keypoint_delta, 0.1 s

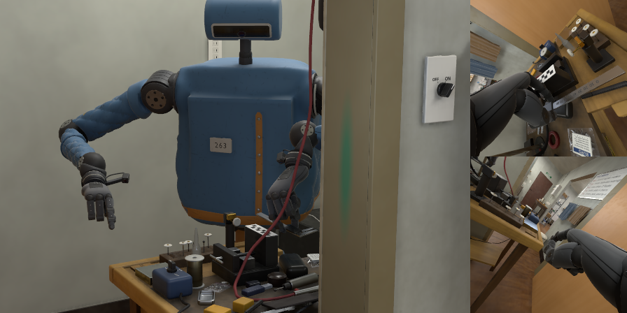R -329 550 1868, 10 91 -41, 21 -42 -88, 0, tips 35 77 94, 29 110 121, 6 40 65, -13 37 60. L 123 499 1725, 23 96 -16, 71 -5 70, 7, tips 16 -30 123, 25 -62 125, 6 -45 63, -14 -43 56. Camera 598, 0 19 98, 100 0 0

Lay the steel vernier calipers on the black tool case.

Rt500500500i500500500m500500499r500500500 L518521492484499471493494481t504483495i499517493m500500500r500500500
